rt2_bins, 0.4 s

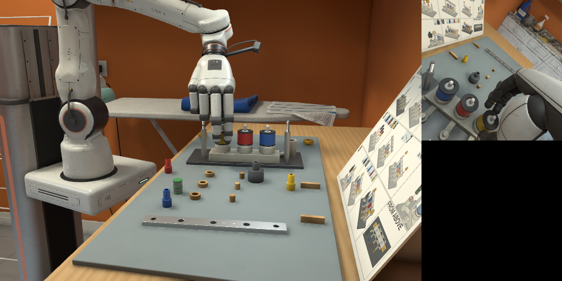R 509 41 89, 1 1 -100, 45 -89 0, 46, tips 21 32 176, 34 100 178, 9 100 178, -14 58 90, -30 56 84. Base. Camera 957 -792 320, -48 84 -26, 87 50 -1

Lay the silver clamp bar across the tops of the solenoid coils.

0 128 128 151 128 128 128 168 128 128 128 128 128 128 128 128 128 128 128 130 128 128 128 128 128 128
